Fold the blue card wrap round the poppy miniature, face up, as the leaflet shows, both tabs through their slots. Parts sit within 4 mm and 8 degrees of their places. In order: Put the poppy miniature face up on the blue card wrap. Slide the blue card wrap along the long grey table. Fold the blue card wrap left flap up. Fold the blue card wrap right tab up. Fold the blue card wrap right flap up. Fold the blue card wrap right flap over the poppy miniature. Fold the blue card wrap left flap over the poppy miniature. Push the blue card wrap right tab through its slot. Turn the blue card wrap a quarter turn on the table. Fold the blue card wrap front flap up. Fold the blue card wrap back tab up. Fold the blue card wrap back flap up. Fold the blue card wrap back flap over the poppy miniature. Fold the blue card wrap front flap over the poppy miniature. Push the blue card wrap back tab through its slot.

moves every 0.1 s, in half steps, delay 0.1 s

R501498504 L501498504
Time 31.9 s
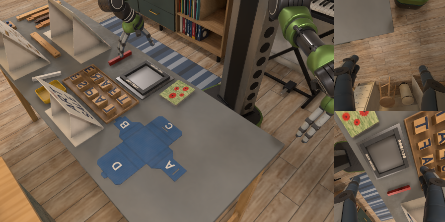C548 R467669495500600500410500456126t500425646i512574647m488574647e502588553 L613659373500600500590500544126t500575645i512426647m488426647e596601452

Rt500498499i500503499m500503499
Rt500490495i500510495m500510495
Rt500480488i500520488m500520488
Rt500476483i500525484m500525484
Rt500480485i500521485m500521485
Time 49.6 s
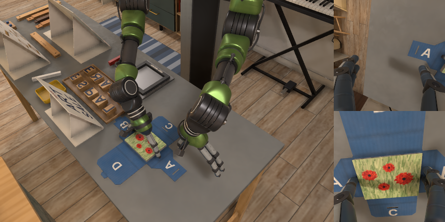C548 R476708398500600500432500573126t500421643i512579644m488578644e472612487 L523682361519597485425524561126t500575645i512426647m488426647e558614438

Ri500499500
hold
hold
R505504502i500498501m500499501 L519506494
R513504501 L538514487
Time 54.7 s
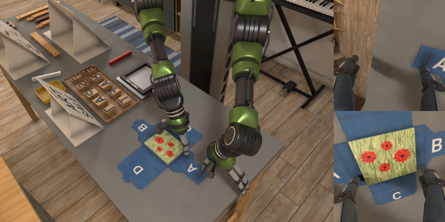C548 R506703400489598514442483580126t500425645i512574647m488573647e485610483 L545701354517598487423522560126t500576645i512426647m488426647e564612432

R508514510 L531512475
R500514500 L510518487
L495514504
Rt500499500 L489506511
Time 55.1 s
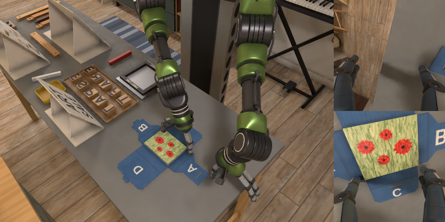C548 R508705401490599513442484580126t500426646i512574647m488573647e486610485 L550703350519597485424524560126t500575645i512426647m488426647e565610427

L490500513
Rt500498500 L491500510
L494500507t500501500
hold
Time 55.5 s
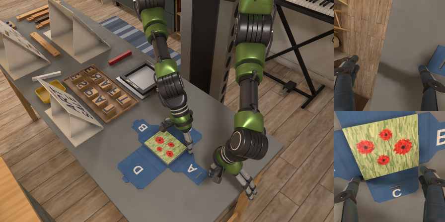C548 R508705401491599512442485580126t500425646i512574647m488573647e486610485 L549703352519597485424524560126t500574646i512426647m488426647e564611428

hold
Rt500498499
Lt500503499
Rt500498498 Lt500503498
Rt500497498 L498496505t500504498
L496490506
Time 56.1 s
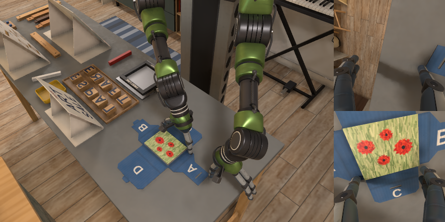C548 R508705401491599512442485580126t500426646i512574647m488573647e486611485 L549703352519597485424524560126t500573646i512426647m488426647e564611428

L496482506
L497476508t500505498
L495470509t500506497
L493466509t500507497
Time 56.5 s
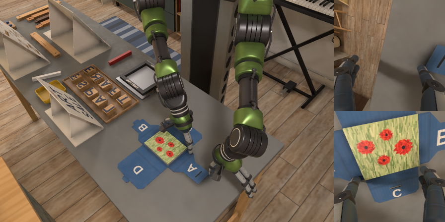C548 R508705401491599512442485580126t500425645i512574647m488573647e486611485 L548701352519597485424525560126t500572647i512426647m488426647e564612430

Rt500497499 L489460511
L488456513t500508497
L484454519t500509496
L479454523
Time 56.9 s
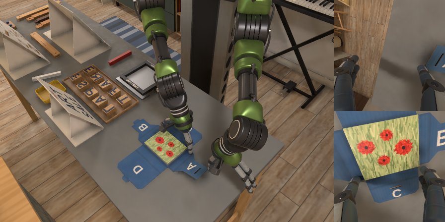C548 R508705401491599512442485580126t500425645i512574647m488573647e486611485 L547694353519597485424525560126t500573647i512426647m488426647e565613433

L475456529t500509496
L471460531
Rt500497499 L470466533
L470474533t500510495
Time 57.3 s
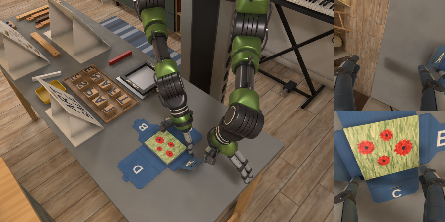C548 R508705401491599512442485580126t500425645i512574647m488573647e486611485 L543686357519597485424524560126t500574646i512426647m488426647e564615438

L478484526
Rt500497499 L487496516
hold
Lt500504498
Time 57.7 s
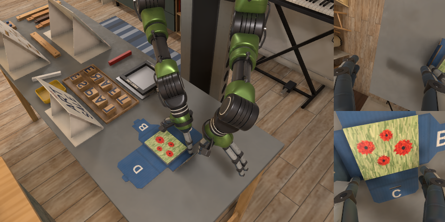C548 R508705402491599512442485580126t500425646i512574647m488573647e486610485 L540682361518597486424523560126t500579644i512426647m488426647e564616442

hold
Lt500501499
L503508497t500501500
L526516473t500500501
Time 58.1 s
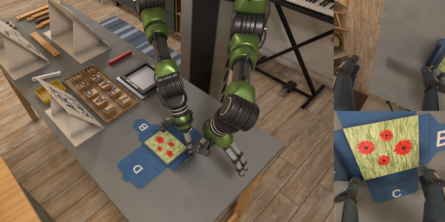C548 R508705401491599512442485580126t500425646i512574647m488573647e486610485 L540682361518597486424522560126t500579643i512426647m488426647e564616441

L547528451t500500501
L547548451
L535564464t500497501
L524574480t500497501
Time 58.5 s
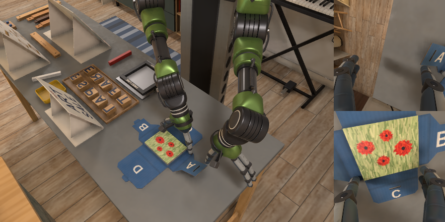C548 R508705401491599512442485580126t500424645i512574647m488573647e486611485 L546688354519597486424524560126t500579644i512426647m488426647e565614436

L516572487t500497501
L503554501
Rt500499499 L484534519
L454514546
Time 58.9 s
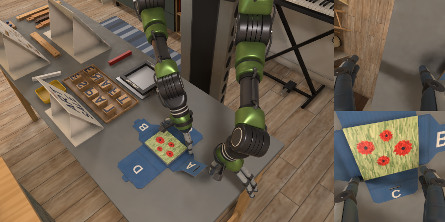C548 R508705401491599512442485580126t500424645i512574647m488573647e486611485 L549700352519597486424524560126t500575646i512426647m488426647e565612430

L432500572
Rt500499499 L421488583
L426478579
L447480556
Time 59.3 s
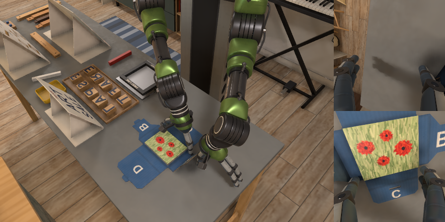C548 R508705401491599512442485580126t500424645i512574647m488573647e486611485 L538700363520597485424525560126t500575646i512426647m488426647e563615439

Rt500501500 L470486533
L486494519
Rt500501501 L490496513t500501499
Rt500501501 L493498509
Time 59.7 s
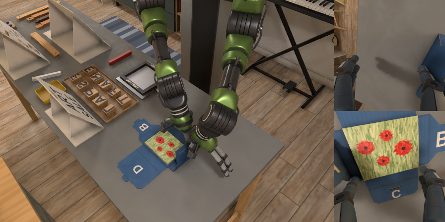C548 R508705401491599512442484580126t500424644i512574647m488573647e486610485 L532698369519597485424525560126t500574646i512426647m488426647e563617445

L501498502
Rt500501501 L525502477t500504498
L551504450
L570506427t500504498
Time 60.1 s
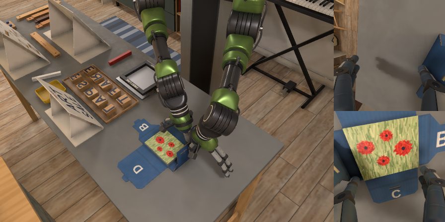C548 R508705401491599512442485580126t500424645i512574647m488573647e486610485 L534698368519597485424524560126t500574645i512426647m488426647e563617445

R498502505 L571498424t500501500
R498492505t500502501 L552468447t500499501
R493478509 L527430476
R480456521 L504400500
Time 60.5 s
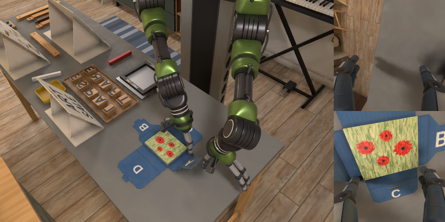C548 R508704401490599513442484580126t500425645i512574647m488573647e486611485 L545696356519597485424524560126t500576645i512426647m488426647e564614435

R459442538 L488392518
R430450558t500499500 L460418546
R407468574503500501500 L434454572
R392486581505500502500 L415486590
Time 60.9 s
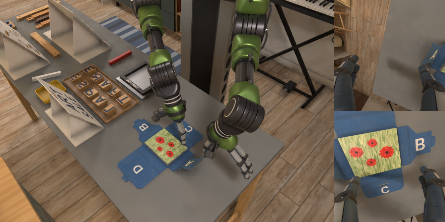C548 R500696408490599513442483580126t500425646i512574647m488573647e482615495 L541680360519597485424524560126t500575646i512426647m488426647e565616440

R388496586 L410500594
R388500586506500504500 L410510594
R388500586 L412516593
R389498585504500505500 L412522593
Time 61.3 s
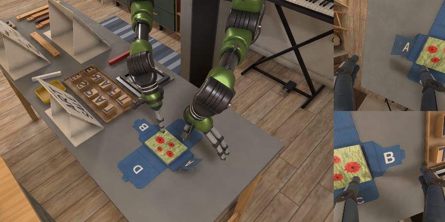C548 R481695422489598516442480579126t500424646i512574647m488573647e477619510 L526680375520597485424525560126t500575646i512426647m488426647e564618451

R388500586504500505500 L414524592
R389502585504500505500 L414526592
R394508581504500505500 L413528590
R416526566 L410534583502500506500
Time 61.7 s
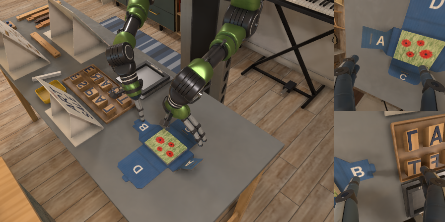C548 R461695437487598518443478579126t500424646i512574647m488573647e476620523 L511685391520597485424525560126t500575646i512426647m488426647e564619458

R442544549 L409544575506500509500
R472546526 L412554565508500510500
R491534510 L419564556508500510500
R500518500 L439566546
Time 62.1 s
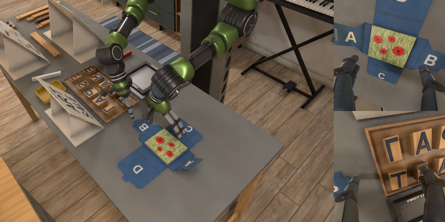C548 R451702445486597519443477579126t500424646i512574647m488573647e477620527 L495693404517598488423521560126t500575646i512426647m488426647e561619459

L459564533502500506500
L480550521
R503500501 L493534509
R507500497 L501520502
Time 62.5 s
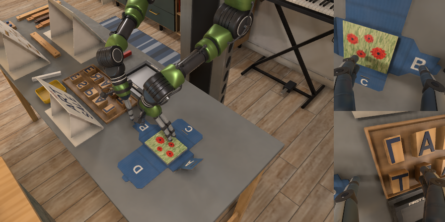C548 R451704444486597519443476579126t500425646i512574647m488573647e476620526 L488703409515598489422518560126t500575646i512426647m488426647e557619457

R510500492t500501499 L502512499
R512500491 L503508501
R510500492t500500499
hold
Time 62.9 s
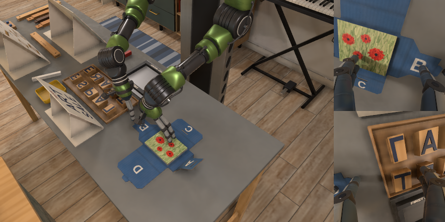C548 R453704443486597519443476579126t500426645i512574647m488573647e476620525 L487705409513599490422516561126t500575646i512426647m488426647e556618456

hold
R500500500
Rt500498500
Lt500501499
hold
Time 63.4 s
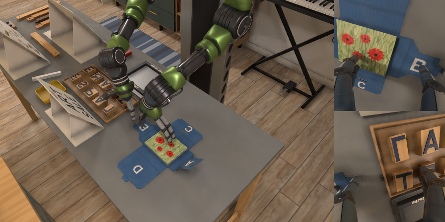C548 R453704443486597519443476579126t500426646i512574647m488573647e476620525 L487705409512599490422516561126t500574646i512426647m488426647e556618456

R502500499
R503500497t500497499
hold
Rt500496498
hold
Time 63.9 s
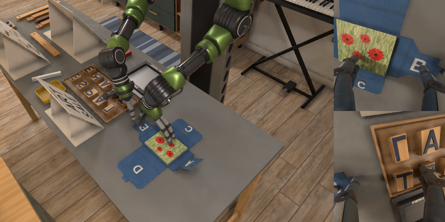C548 R453704442486597519443477579126t500427647i512574647m488573647e476620525 L487705409512599490422516561126t500575645i512426647m488426647e556618456

Rt500495497 Lt500502500
R502500499t500494497
hold
R504498499t500493497
R503494497
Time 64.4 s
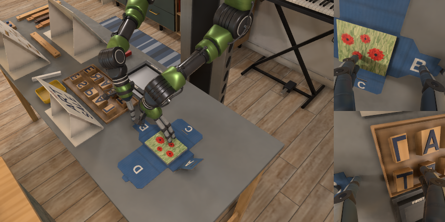C548 R453704442486597519443476579126t500427646i512574647m488573647e476620524 L487705409512599490422516561126t500575646i512426647m488426647e556618456

R505492496
R505490496t500492497
R505490496500500500500 Lt500502499
R507490495t500491496
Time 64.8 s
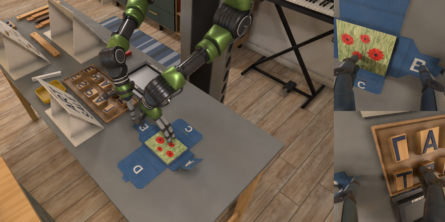C548 R453703442485597519443476579126t500427646i512574647m488573647e476620524 L487705409512599490422516561126t500575646i512426647m488426647e556618456

R506490493t500490495
R508490493
R508492493t500489495
R508494493t500489495 Lt500503498
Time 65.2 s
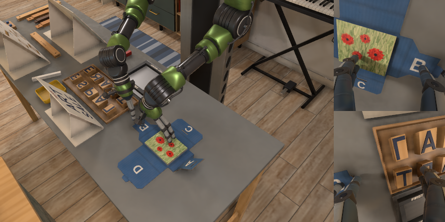C548 R454701442485597519443476579126t500427646i512574647m488573647e476620524 L487705409512599490422516561126t500574646i512426647m488426647e556618456

R508498493t500489495
Rt500490495
Rt500497499
Rt500505503
